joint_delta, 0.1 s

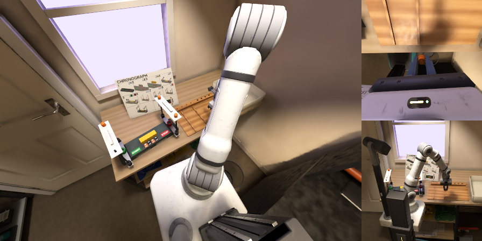R joints 42 24 125 0 31 -53, 376 -283 155, 1 -1 -100, 19 -98 1, 19. Torso joints 554. Base. Head -23 54. Camera -9 121 776, 54 -23 -81, -39 -92 0

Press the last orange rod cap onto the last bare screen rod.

R455433563497508533481 B500500500
